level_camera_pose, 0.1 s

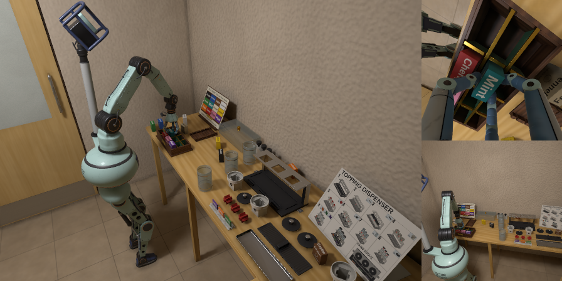R -328 1059 1855, -6 100 -7, 88 9 47, 34, tips 0 -29 146, 19 12 145, -20 12 145. Base. Camera 1130, -2 53 85, 100 5 0
R418765714494600493588509547034t500500500i500500500m500500500 B500500500

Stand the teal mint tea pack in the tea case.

R418767714494600493588509547018t500511497i499492498m499494499
